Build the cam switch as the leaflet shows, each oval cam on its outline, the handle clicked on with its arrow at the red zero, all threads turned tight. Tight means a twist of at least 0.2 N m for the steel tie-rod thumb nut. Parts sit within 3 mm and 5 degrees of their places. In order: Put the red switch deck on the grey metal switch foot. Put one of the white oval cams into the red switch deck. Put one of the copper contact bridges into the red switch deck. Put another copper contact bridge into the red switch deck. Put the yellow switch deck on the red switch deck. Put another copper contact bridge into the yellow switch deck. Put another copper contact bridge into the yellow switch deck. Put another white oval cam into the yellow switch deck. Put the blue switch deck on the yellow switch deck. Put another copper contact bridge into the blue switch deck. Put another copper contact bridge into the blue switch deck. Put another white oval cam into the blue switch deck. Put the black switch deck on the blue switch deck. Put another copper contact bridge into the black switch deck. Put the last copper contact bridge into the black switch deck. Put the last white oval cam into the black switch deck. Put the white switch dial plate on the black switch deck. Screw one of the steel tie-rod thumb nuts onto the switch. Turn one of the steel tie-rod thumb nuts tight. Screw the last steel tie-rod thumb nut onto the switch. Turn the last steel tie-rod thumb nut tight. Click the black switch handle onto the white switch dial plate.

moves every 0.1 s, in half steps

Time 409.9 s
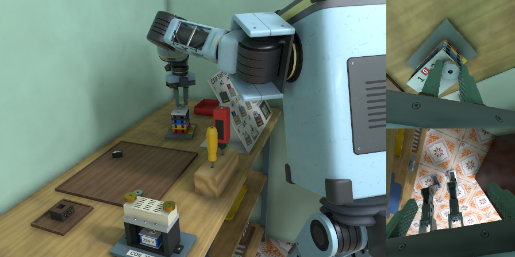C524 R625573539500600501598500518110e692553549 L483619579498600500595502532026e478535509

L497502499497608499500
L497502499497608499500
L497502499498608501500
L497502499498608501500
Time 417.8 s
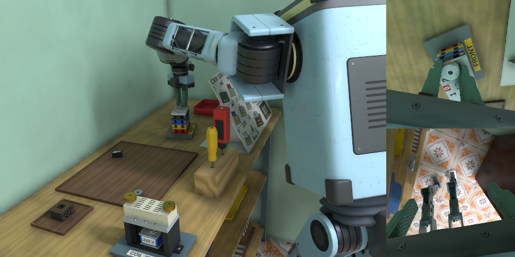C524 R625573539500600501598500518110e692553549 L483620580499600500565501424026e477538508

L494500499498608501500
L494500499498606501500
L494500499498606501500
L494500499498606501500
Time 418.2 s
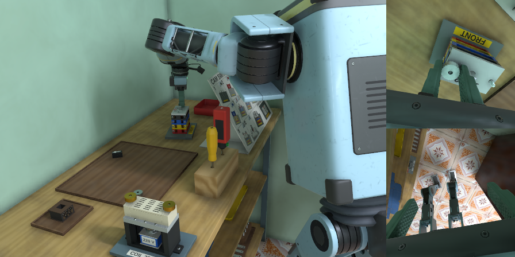C524 R625573539500600501598500518110e692553549 L483620579499600500490500400026e476539507

L494500499498606501500
L493500500498606501500e497512499
L494500502498608501500
L496500501498606501500
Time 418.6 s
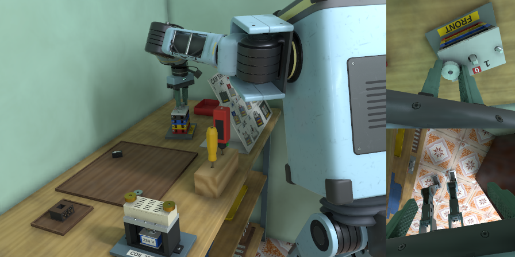C524 R625573539500600501598500518110e692553549 L483620579499600499422499438026e476541507

L496500501498598501500
L496500501498562501500
hold
hold
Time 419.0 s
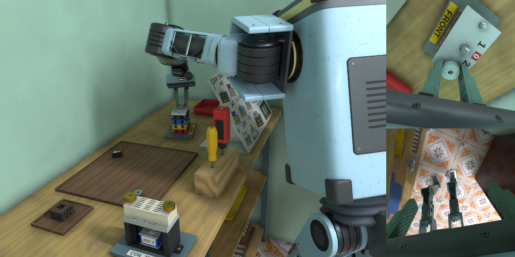C524 R625573539500600501598500518110e692553549 L483620579499600499402499480026e476542507

hold
L500500500500500500500
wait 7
L500500500500500500510
L500500500500500500506
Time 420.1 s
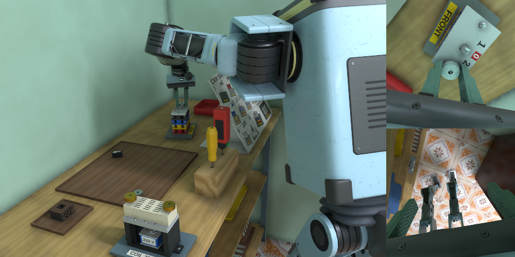C524 R625573539500600501598500518110e692553549 L483620579499600499402499480032e476542507

hold
hold
L500500500500490500500
L498500501501450502500e506482505
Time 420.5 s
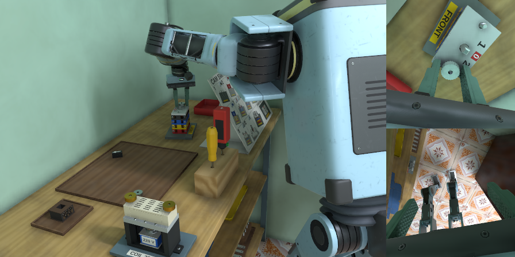C524 R625573539500600501598500518110e692553549 L483620579499600499403499478032e476542507

L497500502501410502500
L498500501501392502500
L500500500503388501500
L499500498503386501500
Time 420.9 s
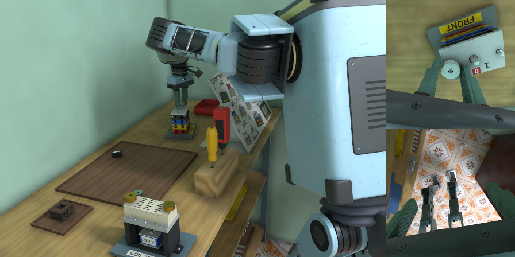C524 R625573539500600501598500518110e692553549 L483620579498600499444499417032e477538508

L500500500501386502500
L500500500501386502500
L500500500503386501500
L500500500503390501500
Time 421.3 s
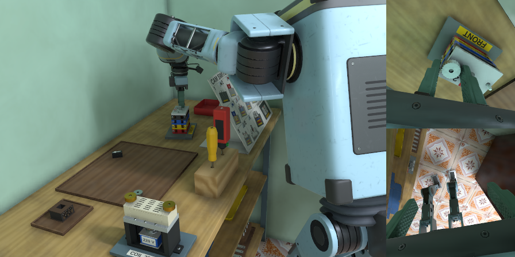C524 R625573539500600501598500518110e692553549 L482620579498600499526500403032e478536508

L500500500503392501500
L501500502502388499500e501502502
L500500500500386500500
L499500498501386502500
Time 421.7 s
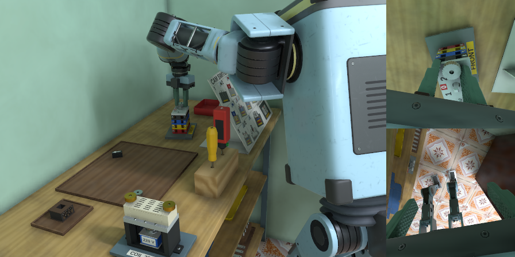C524 R625573539500600501598500518110e692553549 L483620579498600499589501454032e479536509

L500498500503386501500
L502500499503386501500
L500500500503386501500
L501500502503384501500
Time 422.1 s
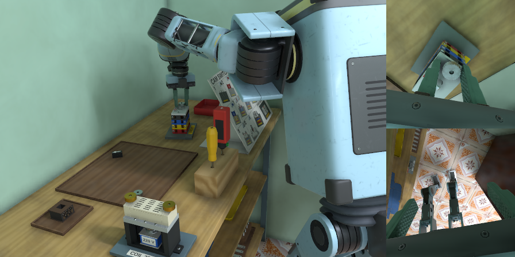C524 R625573539500600501598500518110e692553549 L483620579498600500593502536032e480533510

L500500500502386499500
L500498500502386499500
L500500500501386502500
L500500500501386502500
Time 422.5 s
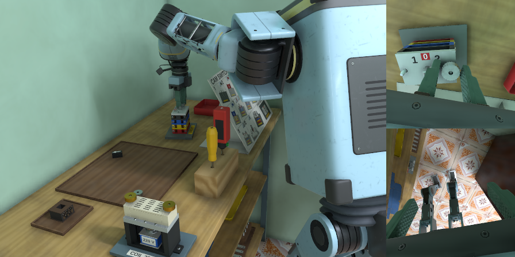C524 R625573539500600501598500518110e692553549 L483620579498600499533502594032e482530511

L500500500503388501500
L500500500503384501500e503496501
L500500500503384501500
L500500500503384501500e498502501
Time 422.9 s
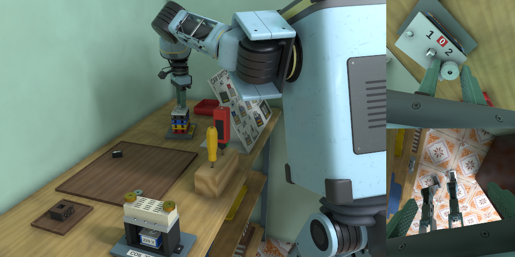C524 R625573539500600501598500518110e692553549 L482620579498600499451500587032e483529512

L501500502503392501491
L499502498500428500500e496506498
L500498500500472500500
hold
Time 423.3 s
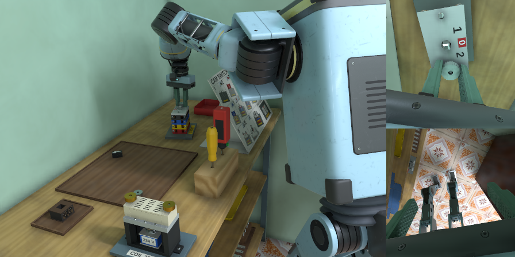C524 R625573539500600501598500518110e692553549 L483620579498600499413499550026e483530511

hold
hold
L498498501500546500500
L498498501500590500500
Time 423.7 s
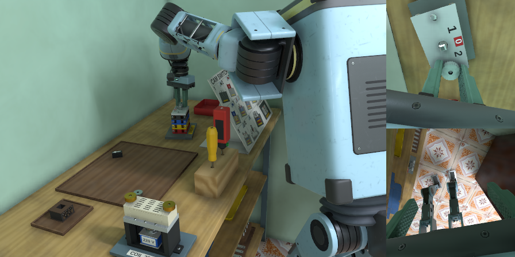C524 R625573539500600501598500518110e692553549 L483620579498600499426499568026e482530511

L498498501500606500500
L498498501497606499500
L498498501497606499500
L498500501497606499500
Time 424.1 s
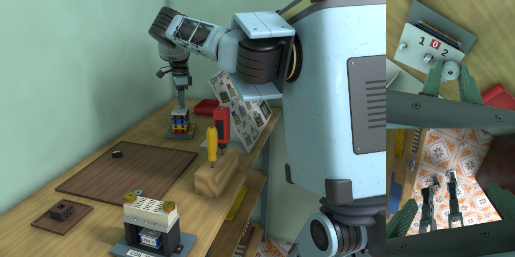C524 R625573539500600501598500518110e692553549 L483620579498600499497501600026e480532510

L498500501499606498500
L498500501497606499500
L497500499497606499500
L497500499497606499500
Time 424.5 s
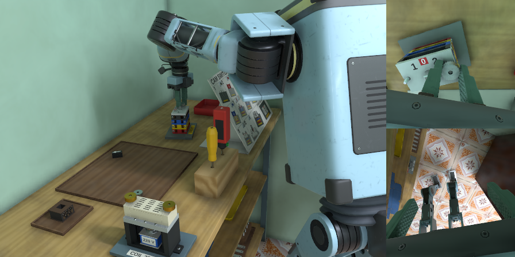C524 R625573539500600501598500518110e692553549 L483620579498600499569502572026e479535509

L497500499498606501500
L497500499498606501500
L497500499497606499500
L497500499497608499500
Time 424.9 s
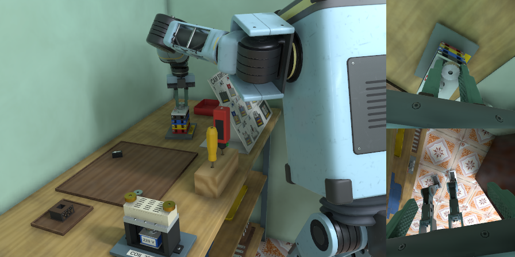C524 R625573539500600501598500518110e692553549 L483620580498600499600502501026e478537508

L497500499497608499500
L497500499498606501500
L496500498498606501500
L496500498497606499500
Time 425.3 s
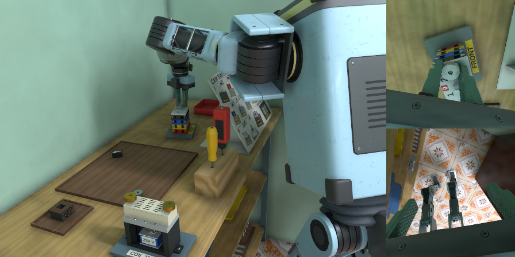C524 R625573539500600501598500518110e692553549 L483620580498600500571501429026e477538508

L494500499497606499500
L494500499498606501500
L494500499498606501500
L494500499497606499500
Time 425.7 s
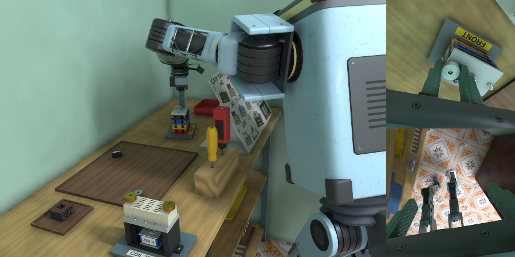C524 R625573539500600501598500518110e692553549 L483620579499600499499499400026e477539507

L496500501497606499500
L496500501498606501500
L496500501498606501500
L496502501498606501500e495512496
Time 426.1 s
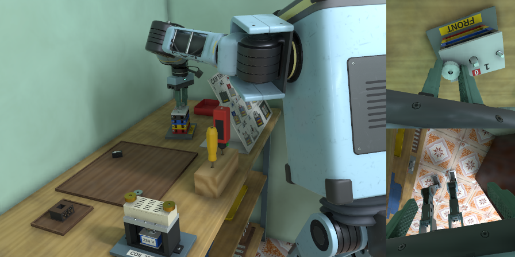C524 R625573539500600501598500518110e692553549 L483620579499600499428498430026e476541507

L496502501498606501500
L496502501498600501500
L496502501498564501500
hold
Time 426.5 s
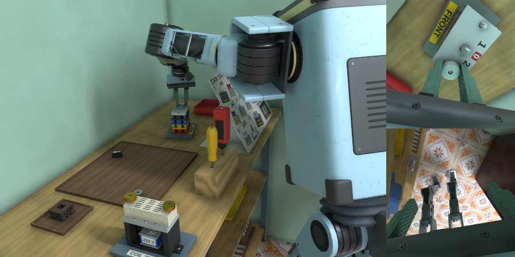C524 R625573539500600501598500518110e692553550 L483620579498600499402498481026e476542507

L496502501500502500500
hold
hold
L500500500500500500500
hold
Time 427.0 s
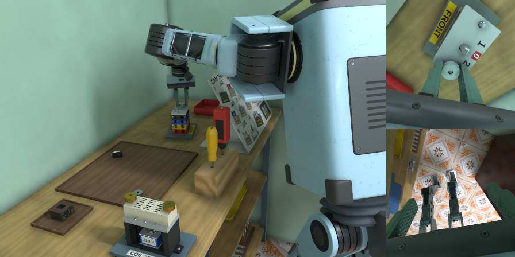C524 R625573539500600501598500518110e692553550 L483620579499600499402499482026e476542507

hold
hold
L498500501500500500507
hold
hold
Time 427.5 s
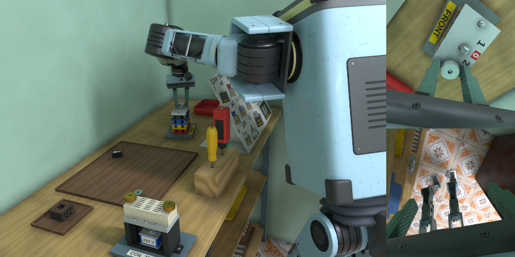C524 R625573539500600501598500518110e692553550 L483620579499600499402499482033e476542507

hold
L502502499500496500500
L500500500501462502500e505484504
L497500499501418502500
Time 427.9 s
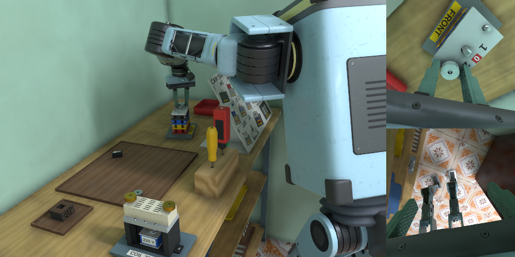C524 R625573539500600501598500518110e692553549 L483620579498600500407498463033e476541507

L498500501501394502500
L500502500501388502500
L498498501503386501500
L500500500503386501500
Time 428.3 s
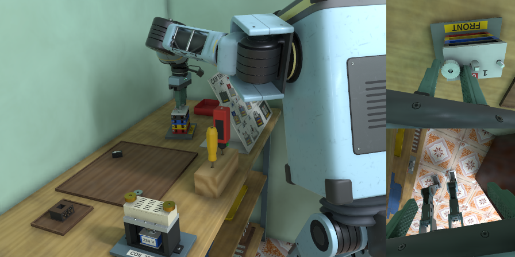C524 R625573539500600501598500518110e692553549 L482620579498600499465499406033e477539508

L500500500503384501500
L500500500503386501500
L500500500502386499500
L502500499500386500500
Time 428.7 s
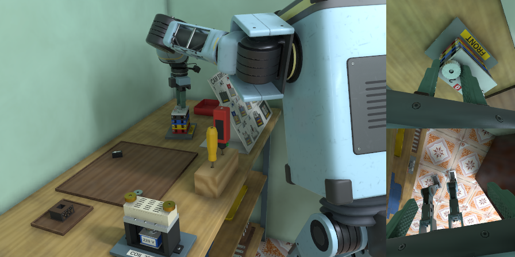C524 R625573539500600501598500518110e692553549 L482620579499600499548500412033e478537508

L500498500501388502500
L500498500503392501500e501498504
L500500500503392501500
L499502498501390502500
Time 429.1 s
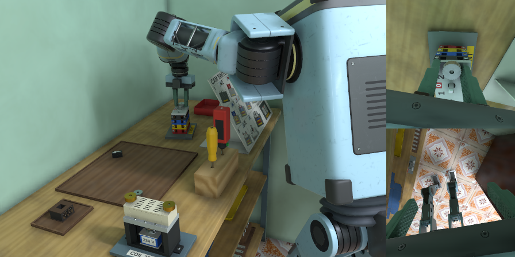C524 R625573539500600501598500518110e692553549 L482620579498600499597502475033e478535509

L500500500503386501500
L501500502503384501500
L501500502502386499500
L500500500502386499500
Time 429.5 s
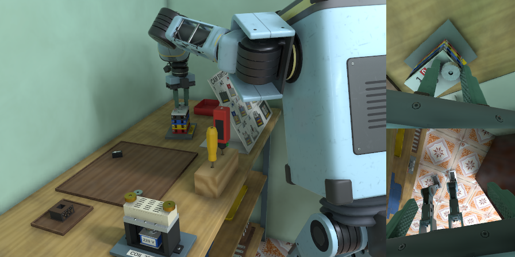C524 R625573539500600501598500518110e692553549 L483620579498600499582502557033e480533510

L499500498503384501500
L500498500503386501500
L501500502501386502500
L501500502501386502500
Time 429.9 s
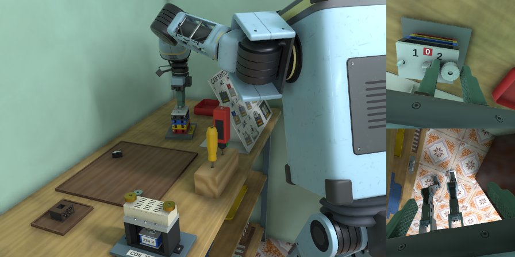C524 R625573539500600501598500518110e692553549 L483620579498600499511501599033e482530511

L500500500503386501500
L499500498503384501500e502494499
L500500500503386501500e496504498
L500500500503386501500
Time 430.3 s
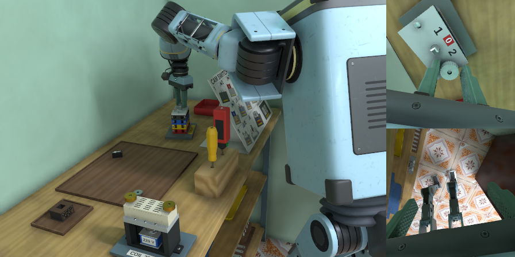C524 R625573539500600501598500518110e692553550 L482620579498600499432499574033e483529512

L500500500502410499482e500500500
L500500500500456500500
hold
hold
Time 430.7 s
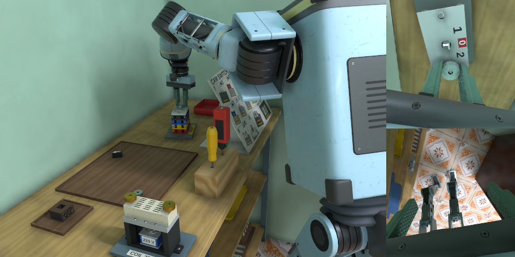C524 R625573539500600501598500518110e692553549 L483620579498600499413499550026e483529512

hold
hold
L497500502500544500500
L497500502500586500500
L497500502498602501500
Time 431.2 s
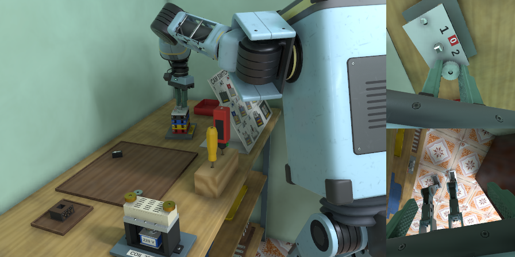C524 R625573539500600501598500518110e692553549 L483620579498600499439499579026e482530511

L498500501497604499500
L498500501497604499500
L498500501497604499500
L497500499497604499500
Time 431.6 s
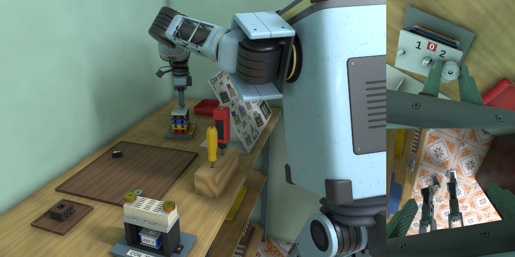C524 R625573539500600501598500518110e692553549 L483620579498600500510500599026e480532510

L497500499497606499500
L497500499497604499500
L497500499496604501500
L497500499496604501500
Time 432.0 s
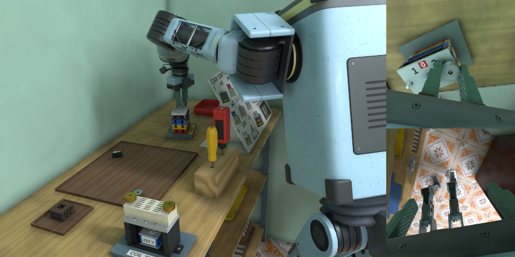C524 R625573539500600501598500518110e692553549 L483620579498600500577501564026e479535509

L497500499496602501500
L497500499496602501500
L497500499498602501500
L497500499498602501500
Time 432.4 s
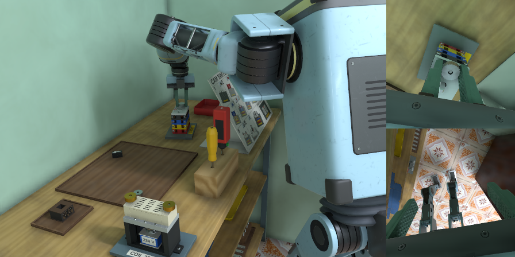C524 R625573539500600501598500518110e692553549 L483620579499600500600501493026e478537508

L497500499498602501500
L497500499498602501500
L496500498498602501500
L494500499498602501500
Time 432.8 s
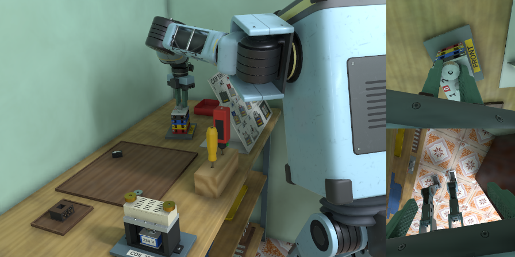C524 R625573539500600501598500518110e692553549 L483620579499600500567501426026e477538508

L494500499497598502500
L494500499498586501500
L496500501497574499500
L494500499497566499500
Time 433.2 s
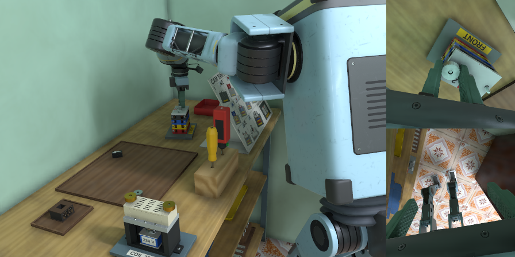C524 R625573539500600501598500518110e692553549 L483620579499600499513500401026e477539508

L496502501498564501500
L496502501498564501500
L496502501498564501500e497512499
L496502501498566501500
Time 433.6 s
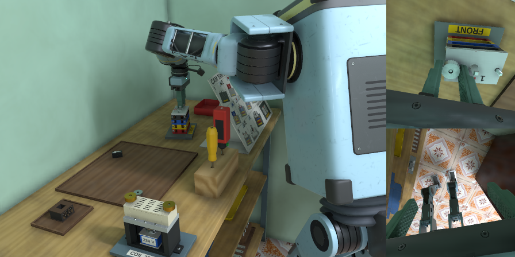C524 R625573539500600501598500518110e692553549 L483620580498600499466499406025e476541507

L497502499498562501500
L499502498498538501500
hold
hold
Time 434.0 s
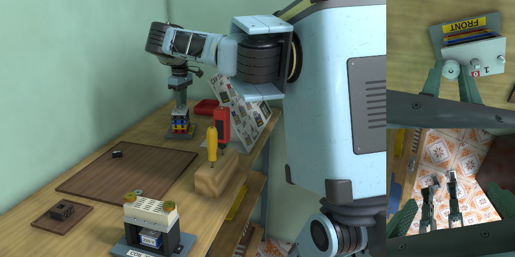C524 R625573539500600501598500518110e692553550 L483620580498600500446499416025e476541507

L499502498499512498500
L499502498499522498500
L499502498498524501500
L499502498498524501500
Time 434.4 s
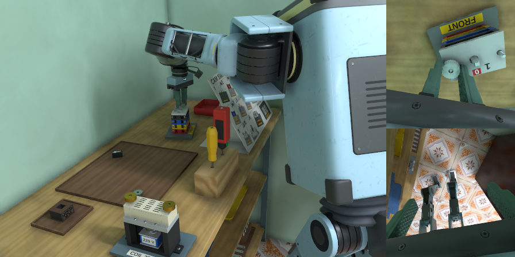C524 R625573539500600501598500518110e692553549 L483620580498600500435499424025e476542507

L499502498498516501500
hold
hold
L498502497498502501510
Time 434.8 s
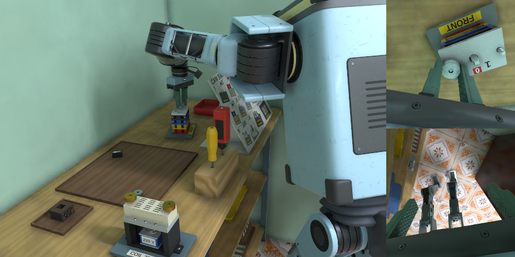C524 R625573539500600501598500518110e692553549 L483620580498600500432499426025e476542507

L498502497498502501507
hold
hold
L501492502
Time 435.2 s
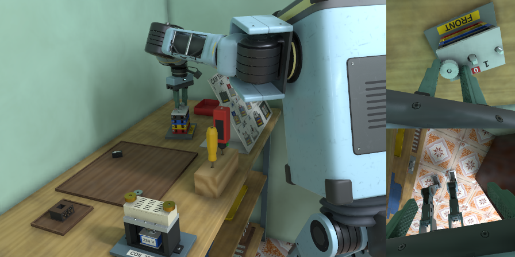C524 R625573539500600501598500518110e692553549 L482620579498600499432498427032e476542507

L503480501
L501464497
L499454491500496500500
L492456471500482500500
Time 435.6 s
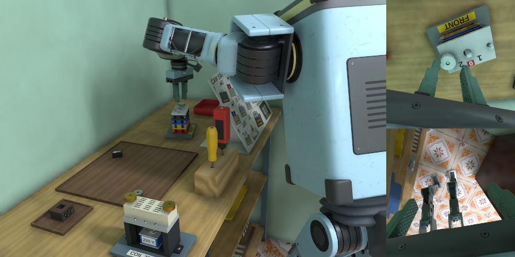C524 R625573539500600501598500518110e692553550 L482612578498600499434498425032e475538505

L486474441500462500500
L478494415502444499500e450474428
L475510401502436499500e449478416
L476518395499432498500e451496412
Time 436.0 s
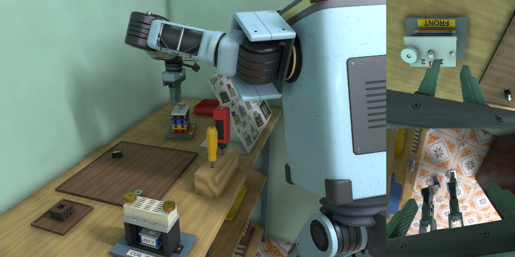C524 R625573539500600501598500518110e692553549 L478612559499600500470499405032e465532490

L476522395499430498500
L474522396500430500500
L475520393500432500500
L475520393500432500500
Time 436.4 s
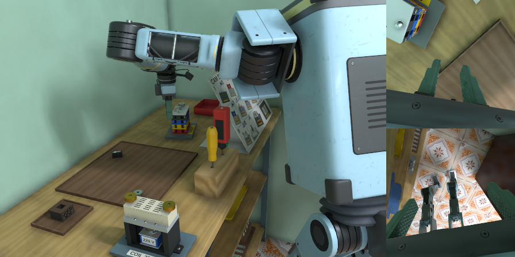C524 R625573539500600501598500518110e692553549 L473616536499600500521500402032e456536469

L473520394500430500500
L473522394500430500500
L475522393500430500500
L475522393500432500500
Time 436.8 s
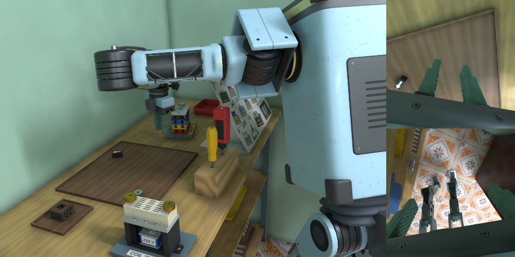C524 R625573539500600501598500518110e692553549 L468621513500600500567500426032e453547443

L475520393500432500500e527572377
L475522393499430498500
L474522392499430498500
L475520393500430500500
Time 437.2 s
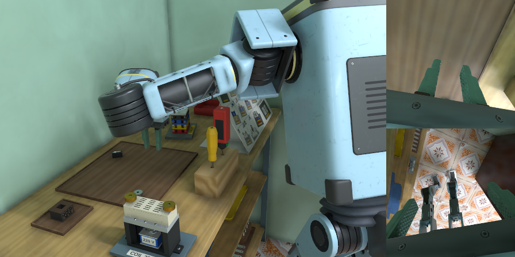C524 R625573539500600501598500518110e692553550 L462625490501600501595500469032e462562416

L477522392498432501500
L477522392498432501500e572528407
L476520395500432500500
L477524399500436500500
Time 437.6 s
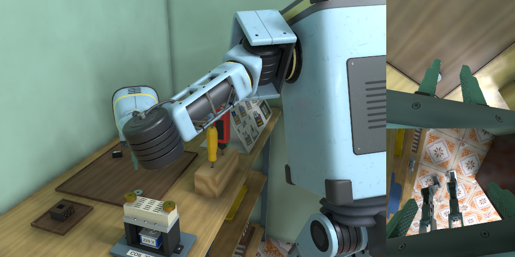C524 R625573539500600501598500518110e692553550 L457630467500600501598500521032e478570395

L478532408500442500500
L485536433498456501500
L492534464498476501500
L496524488
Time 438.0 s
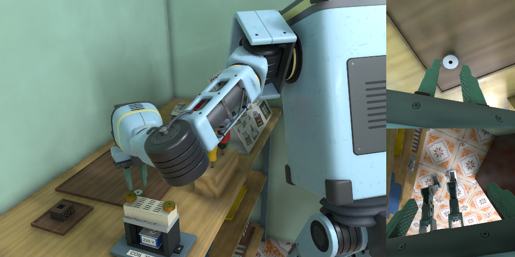C524 R625573539500600501598500518110e692553550 L455637455500600500589500546032e489574387

L499512498
L501502502500500500500
hold
hold
L499506503
